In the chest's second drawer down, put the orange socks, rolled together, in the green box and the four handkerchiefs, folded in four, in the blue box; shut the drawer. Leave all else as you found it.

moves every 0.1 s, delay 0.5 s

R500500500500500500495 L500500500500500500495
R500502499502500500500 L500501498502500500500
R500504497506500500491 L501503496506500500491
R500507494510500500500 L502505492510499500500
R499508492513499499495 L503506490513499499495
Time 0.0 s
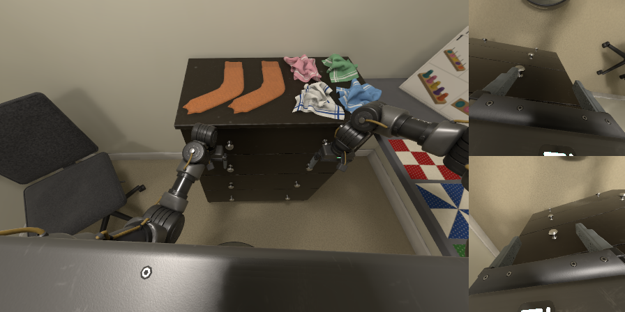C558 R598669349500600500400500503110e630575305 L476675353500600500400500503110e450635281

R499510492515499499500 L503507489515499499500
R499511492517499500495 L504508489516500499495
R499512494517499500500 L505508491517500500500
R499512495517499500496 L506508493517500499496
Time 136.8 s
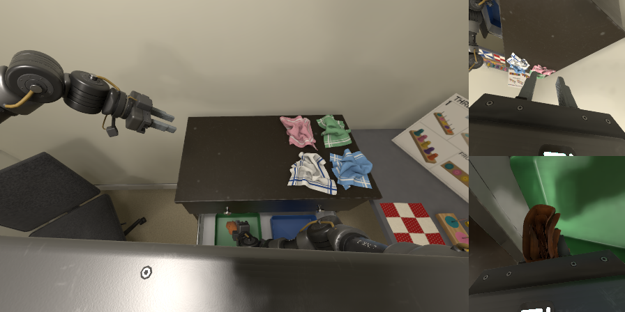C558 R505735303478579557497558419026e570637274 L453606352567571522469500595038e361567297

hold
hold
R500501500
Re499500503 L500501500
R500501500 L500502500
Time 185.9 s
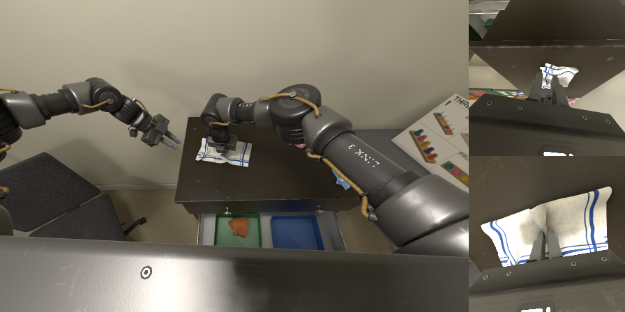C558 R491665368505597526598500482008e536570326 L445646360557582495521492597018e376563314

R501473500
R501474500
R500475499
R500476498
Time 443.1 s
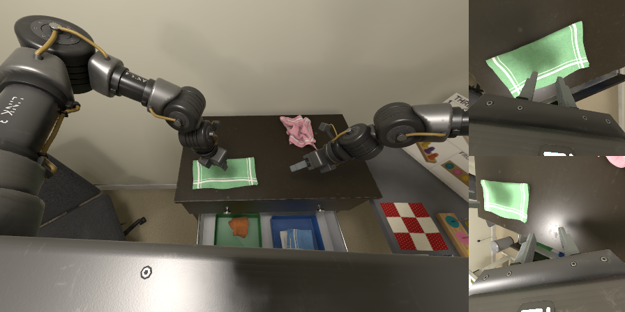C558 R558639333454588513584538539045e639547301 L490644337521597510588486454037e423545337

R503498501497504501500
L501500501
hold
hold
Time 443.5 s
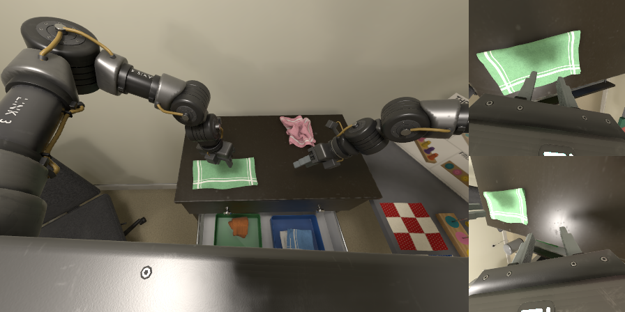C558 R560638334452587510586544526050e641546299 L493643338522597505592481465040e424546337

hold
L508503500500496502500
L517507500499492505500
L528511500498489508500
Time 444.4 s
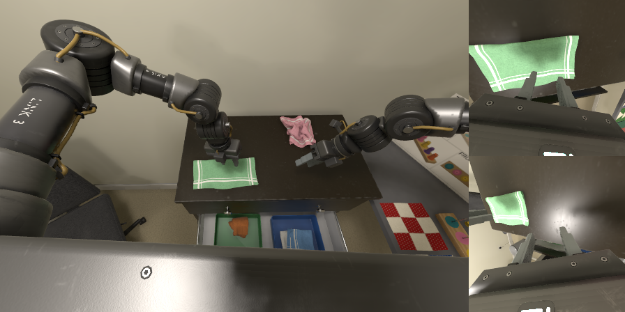C558 R562637334452587509586546521050e641546299 L502646339515599504597486480040e435548338

L514515500499493504500
L509515500499495502500
L506516500499497502500
L505515500
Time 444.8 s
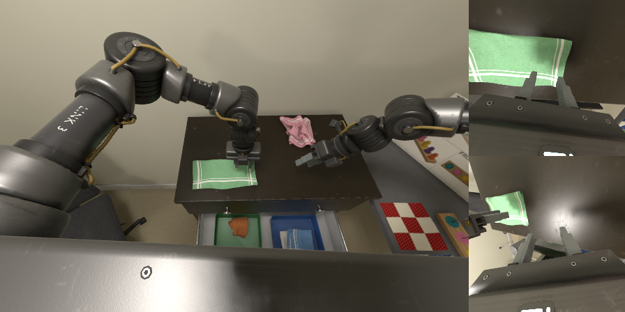C558 R561637334451587509586546521050e641546299 L514653339501600502600499499040e458553336

L504514500500499501500
L503511500
L502506500500499500500
hold
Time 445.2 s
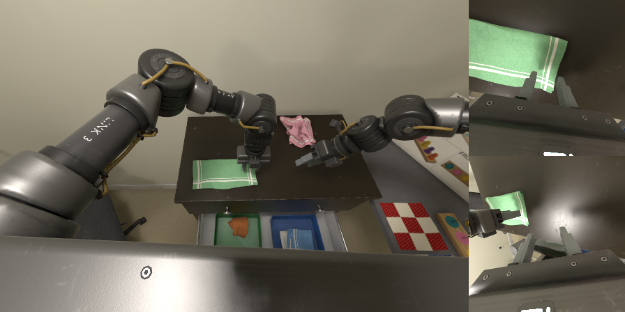C558 R562637334451587509586546521050e641546299 L518658340497600500600503505040e467558333

hold
hold
L500501500
L500503500
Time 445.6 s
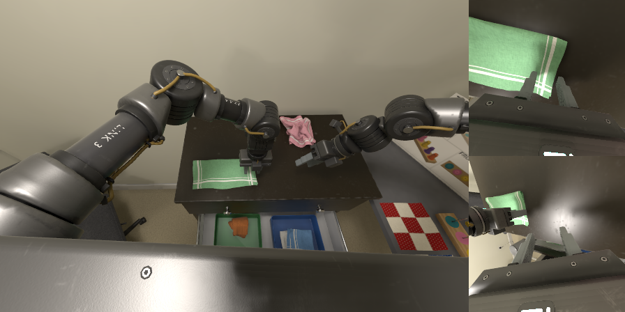C558 R562637334451587509586546521050e641546299 L519663339496600500600504506040e470562331

L500505500
L500506500
L499505499
hold
L499501500
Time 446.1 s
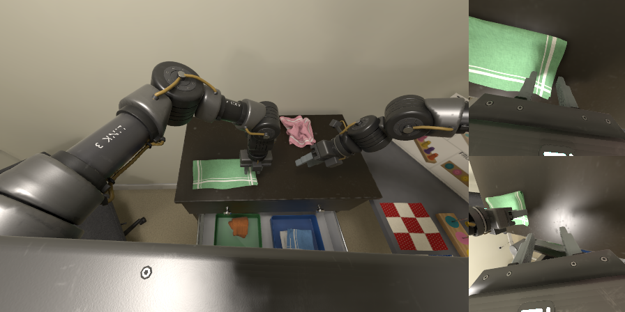C558 R562637334451587509586546521050e641546299 L519663340496600500600504507040e470562331

L500501500
L500501500500500500460
hold
hold
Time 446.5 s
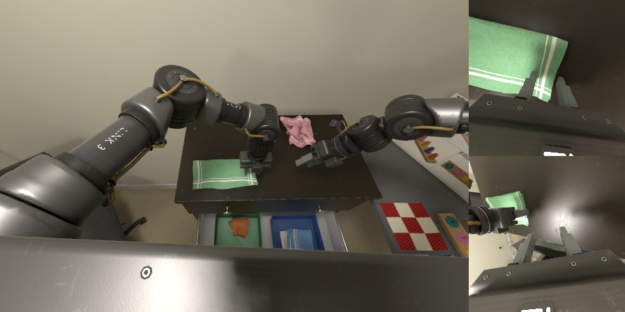C558 R562637334451587509586546521050e641546299 L519665339496600500600504507040e471563331

hold
hold
hold
hold
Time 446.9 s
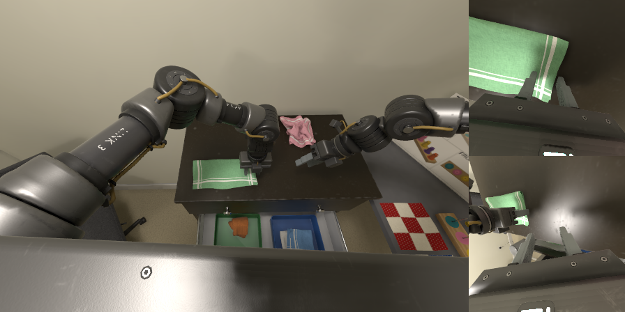C558 R562637334451587509586546521050e641546299 L519665340496600500600504507032e471564331

hold
hold
hold
hold
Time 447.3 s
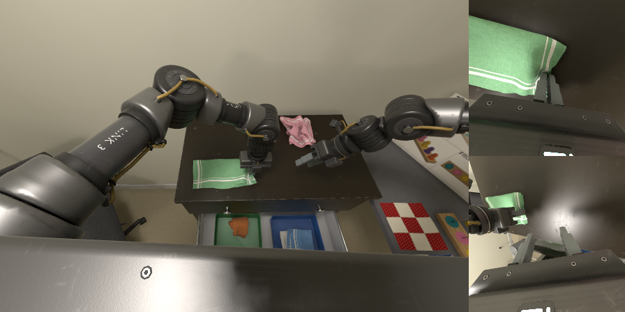C558 R562637334451587509586546521050e641546299 L519665340496600500600504507002e471563331

L499497500
L497494500
L496490500500500501500
L495487499
L496485499
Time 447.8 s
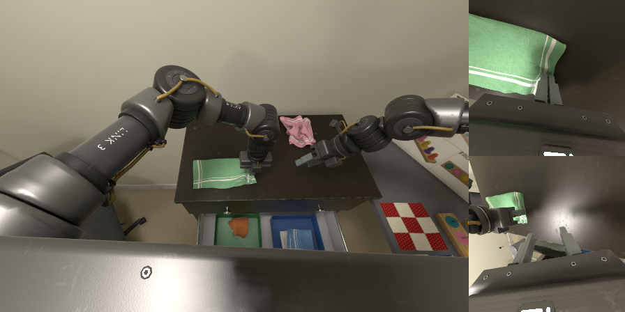C558 R562637334451587509586546521050e641546299 L519665340496600500600504507002e471563331

L495486499
L496488500499500501500
L496490500
hold
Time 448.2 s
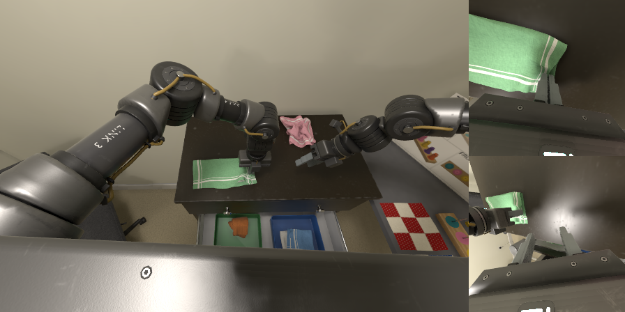C558 R562637334451587509586546521050e641546298 L518661339495600500600505507002e469561332

hold
hold
L501502500
L502505500500499501500
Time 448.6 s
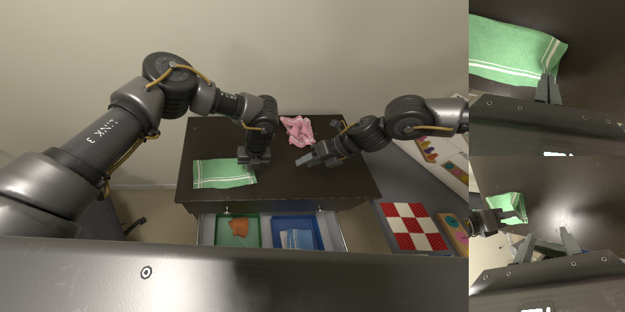C558 R562637334451587509586546521050e641546298 L516656339495600499600505507002e468557333

L504508500
L504509500501499502500
L504509500501499502500
L504509500
L504508500500499501500
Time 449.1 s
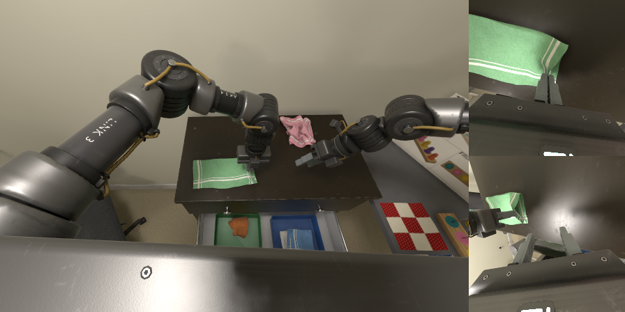C558 R562637334451587509586546521050e641546299 L516657339494600499600506507002e468558332

L503507500500499501500
hold
L500502500
hold
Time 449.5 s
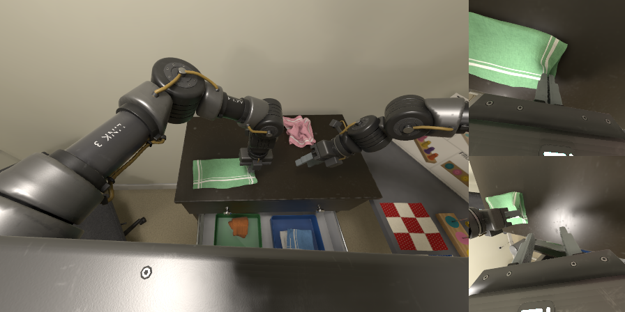C558 R562637334451587509586546521050e641546299 L518661339492600500599508508002e472560331

hold
hold
L500499500500500500540
hold
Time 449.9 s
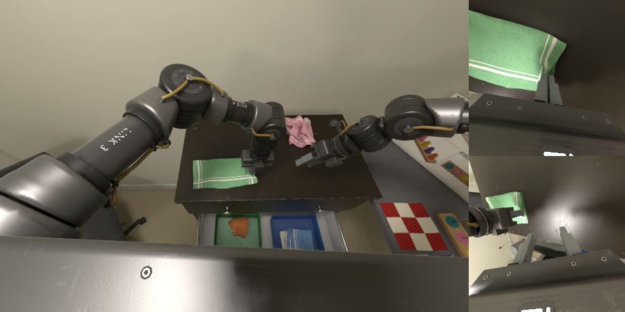C558 R562637334451587509586546521050e641546299 L519663339491600500599509509002e474562330

hold
hold
hold
hold
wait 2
